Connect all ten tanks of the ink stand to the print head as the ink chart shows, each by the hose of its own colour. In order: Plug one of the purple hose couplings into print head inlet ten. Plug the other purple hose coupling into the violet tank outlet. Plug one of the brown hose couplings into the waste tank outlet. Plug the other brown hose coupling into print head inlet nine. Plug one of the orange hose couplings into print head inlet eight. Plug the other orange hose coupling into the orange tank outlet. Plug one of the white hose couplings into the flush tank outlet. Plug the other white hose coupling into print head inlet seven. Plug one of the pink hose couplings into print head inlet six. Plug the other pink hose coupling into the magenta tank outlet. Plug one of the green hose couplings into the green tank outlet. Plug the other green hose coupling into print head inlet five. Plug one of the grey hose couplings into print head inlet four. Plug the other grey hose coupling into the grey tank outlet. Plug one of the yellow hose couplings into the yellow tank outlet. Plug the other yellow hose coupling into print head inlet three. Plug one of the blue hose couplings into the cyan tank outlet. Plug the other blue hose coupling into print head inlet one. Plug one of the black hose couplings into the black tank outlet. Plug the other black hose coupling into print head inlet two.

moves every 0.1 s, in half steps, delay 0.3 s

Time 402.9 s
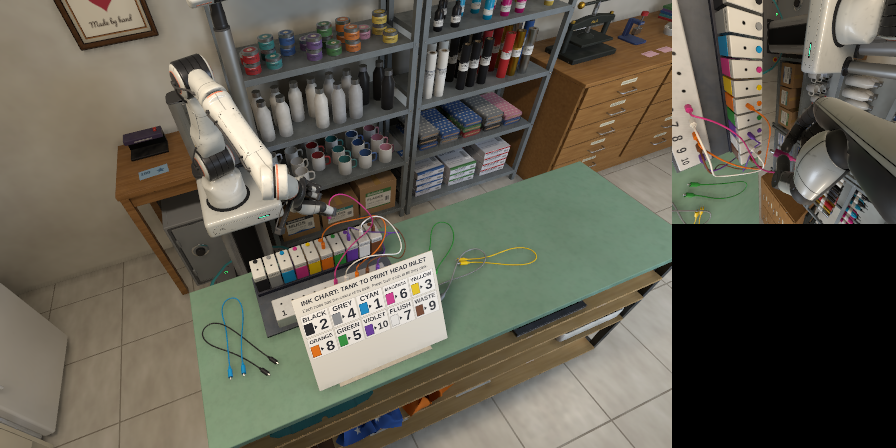C547 R481708457578560518447548570000t524552654i526579656m510564589r485561579l469559572e392613504

R427518488538540507500
R432530489540538508500
R445546490534528507500
R460564492523516505500
R479570496512508503500
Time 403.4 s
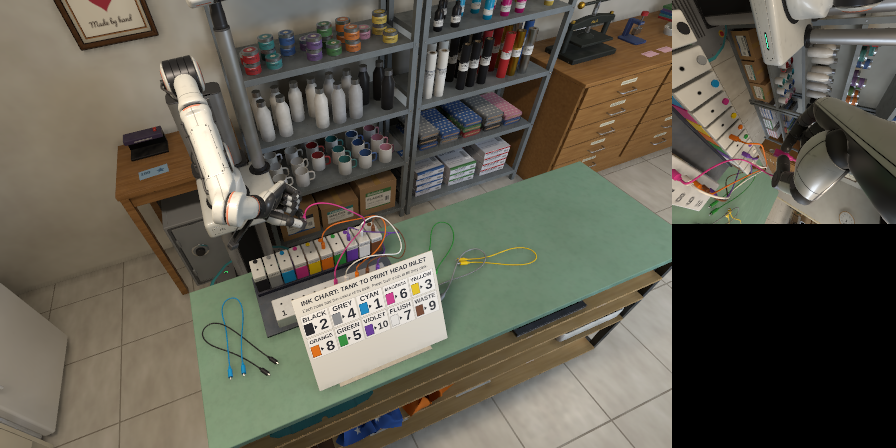C547 R461710453579560509477516596000t524552654i526579656m510564589r485561579l469559572e386613502

R491560499
R496536502
R496516502499500502500
hold
hold
